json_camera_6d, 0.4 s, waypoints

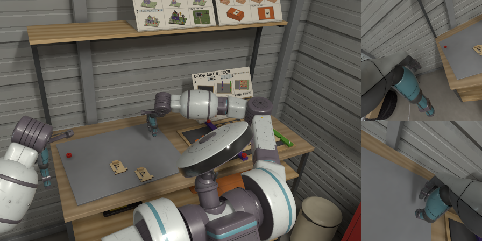R -148 56 1683, -4 86 50, -32 -49 81, 34, tips 22 31 153, 30 85 155, 6 85 155. L -470 169 1041, -6 85 52, 66 43 -62, 119, tips 21 14 152, 30 -130 154, 6 -130 154. Base. Camera 1021, 6 -85 -53
{"right": {"position": [-0.148, 0.056, 1.683], "rotation": [-0.948, 0.130, -0.292, -0.317, -0.487, 0.814], "gripper": 0.034, "thumb": [0.022, 0.031, 0.153], "index": [0.030, 0.085, 0.155], "middle": [0.006, 0.085, 0.155]}, "left": {"position": [-0.470, 0.169, 1.041], "rotation": [0.753, -0.301, 0.585, 0.655, 0.430, -0.621], "gripper": 0.119, "thumb": [0.021, 0.014, 0.152], "index": [0.030, -0.130, 0.154], "middle": [0.006, -0.130, 0.154]}, "base": [0.000, 0.000, 0.000]}

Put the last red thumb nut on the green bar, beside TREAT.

{"right": {"position": [-0.285, 0.078, 1.632], "rotation": [-0.930, 0.154, -0.333, -0.364, -0.486, 0.794], "gripper": 0.034, "thumb": [0.022, 0.031, 0.153], "index": [0.030, 0.084, 0.155], "middle": [0.006, 0.085, 0.155]}, "left": {"position": [-0.470, 0.169, 1.041], "rotation": [0.753, -0.303, 0.584, 0.655, 0.431, -0.621], "gripper": 0.119, "thumb": [0.021, 0.014, 0.152], "index": [0.030, -0.130, 0.154], "middle": [0.006, -0.130, 0.154]}, "base": [0.000, 0.000, 0.000]}
